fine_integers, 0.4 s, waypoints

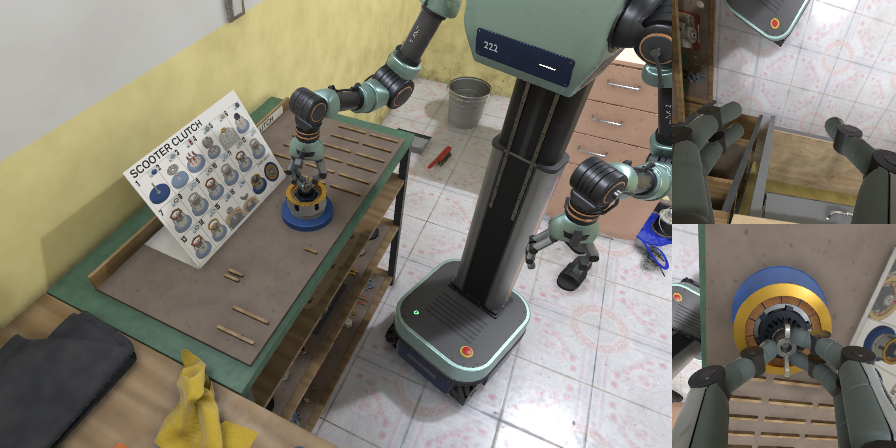R 473 -336 129, 5 -6 -100, 57 -82 8, 9, tips 0 -14 144, 12 13 146, -12 12 146. L 289 278 159, 0 0 -100, -51 86 -1, 78, tips 0 48 145, 12 -47 147, -12 -47 147. Base. Camera 1072 422 940, -48 -51 -71, -72 69 -1
47273,-33626,12948,29312,9183,483,937,0,-1423,14425,1151,1293,14604,-1152,1154,14573,28856,27757,15875,-8283,30286,-89,7783,0,4796,14535,1151,-4697,14666,-1152,-4696,14668,0,0,0

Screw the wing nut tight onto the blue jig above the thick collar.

47497,-33628,12961,30492,-3253,-9,0,0,-339,13959,1152,395,14261,-1152,413,14280,28788,27676,15917,-8283,30284,-77,7780,0,4782,14529,1151,-4763,14665,-1151,-4783,14670,15,39,1
